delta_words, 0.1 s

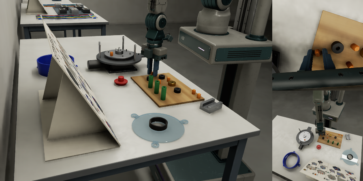R 91 408 1072, 1 100 0, 68 0 -73, 23. Base. Camera 431, 2 42 91, 100 -4 0

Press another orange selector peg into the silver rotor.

R right 0
